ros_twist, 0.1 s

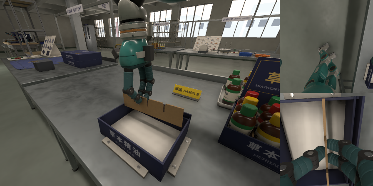R 468 35 101, -1 -9 -100, 84 -53 4, 0, tips 0 -8 145, 12 6 146, -12 6 146. L 293 480 389, 0 0 -100, 83 -56 0, 126, tips 0 75 145, 12 -74 147, -12 -74 147. Base. Head 6 27. Camera 199 9 251, 89 9 -45, 10 -100 0

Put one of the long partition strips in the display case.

right_twist: {linear: {x: -0.007, y: -0.005, z: -0.018}, angular: {x: 0.14, y: -0.08, z: 0.00}}
right_gripper: {position: 0.000}
right_thumb: {thumb_x: 0.000, thumb_y: 0.000, thumb_z: 0.000}
right_index: {index_x: 0.000, index_y: 0.000, index_z: 0.000}
right_middle: {middle_x: 0.000, middle_y: 0.000, middle_z: 0.000}
left_twist: {linear: {x: 0.000, y: 0.000, z: 0.000}, angular: {x: 0.00, y: 0.00, z: 0.00}}
left_gripper: {position: 0.126}
left_thumb: {thumb_x: 0.000, thumb_y: 0.000, thumb_z: 0.000}
left_index: {index_x: 0.000, index_y: 0.000, index_z: 0.000}
left_middle: {middle_x: 0.000, middle_y: 0.000, middle_z: 0.000}
cmd_vel: {linear: {x: 0.000, y: 0.000}, angular: {z: 0.00}}
head: {pan: 0.00, tilt: 0.00}
